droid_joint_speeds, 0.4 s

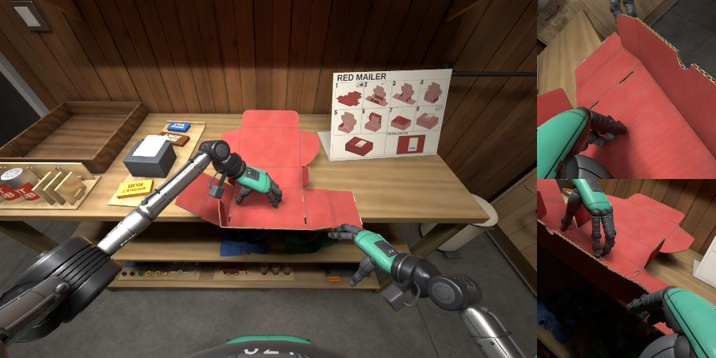R joints -38 26 8 133 51 -43 -11, 315 -186 881, 14 36 -92, 93 26 24, 96, tips 16 -13 123, 21 106 124, 4 106 126, -12 107 121, -28 104 102. L joints 40 20 -43 79 65 -76 -59, 484 33 879, 6 4 -100, 2 100 4, 96, tips 15 12 123, 21 -104 125, 4 -107 125, -13 -107 122, -28 -103 103. Torso joints 345. Base. Head 0 45. Camera 95 1 1402, 68 0 -73, 0 -100 0

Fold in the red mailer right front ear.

[0.72, 0.13, -0.24, -0.14, -0.18, -0.58, 0.41, 0.00, 0.000, 0.000, 0.000, 0.000, 0.000, 0.000, 0.000, 0.004, -0.002, 0.000, 0.000, 0.000, 0.000, 0.000, 0.000, 0.00, 0.00, 0.00, 0.00, 0.00, 0.00, 0.00, 0.00, 0.000, 0.000, 0.000, 0.000, 0.000, 0.000, 0.003, 0.002, 0.001, 0.000, 0.000, 0.000, 0.000, 0.000, 0.000, 0.000, 0.000, 0.000, 0.000, 0.00, 0.00]
